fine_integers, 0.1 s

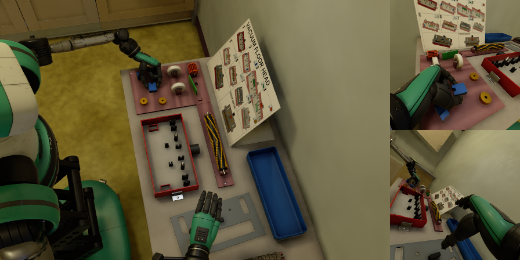R 480 -224 950, 32 56 -77, 36 67 64, 96, tips 15 -12 123, 21 106 124, 4 106 125, -13 107 122, -28 104 102. L 462 372 782, -8 -67 -74, -99 13 -1, 17, tips 16 -24 124, 15 -68 126, 7 -44 75, -10 -40 67, -21 -39 60. Base. Camera 295 -560 2171, 17 44 -88, 96 -27 5
48041,-22431,94996,6887,27079,9814,9600,1502,-1208,12305,2110,10568,12423,397,10635,12531,-1253,10673,12161,-2812,10440,10220,46222,37234,78159,16541,-18911,6467,1678,1589,-2374,12436,1523,-6753,12580,661,-4351,7470,-983,-4014,6660,-2137,-3921,5991,0,0,0

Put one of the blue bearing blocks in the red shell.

48067,-22415,94985,6890,27084,9811,9600,1492,-1200,12307,2112,10562,12425,393,10631,12533,-1256,10666,12164,-2813,10435,10224,46129,37227,77899,16547,-18890,6426,1175,1480,-2624,12426,1517,-6270,12566,658,-4353,7481,-986,-4021,6678,-2092,-3924,6027,-1,-6,1
